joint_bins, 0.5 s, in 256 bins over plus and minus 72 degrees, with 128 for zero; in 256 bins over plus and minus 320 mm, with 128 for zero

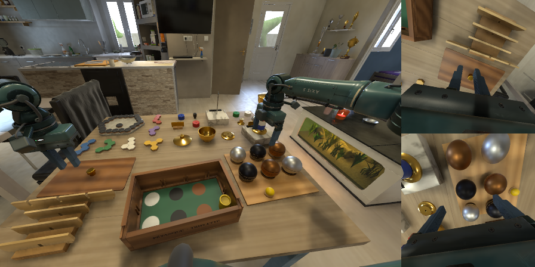R joints 108 43 -113 70 -74 85 -73, 561 -326 151, 0 0 -100, -99 -12 0, 110. L joints 123 64 -119 101 -76 88 42, 446 351 177, 0 0 -100, -16 99 0, 26. Torso joints 320. Base. Camera 117 -10 486, 82 -9 -57, -11 -99 0

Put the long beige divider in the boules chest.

128 128 128 128 128 128 128 255 132 137 120 130 124 125 198 59 128 128 128 128
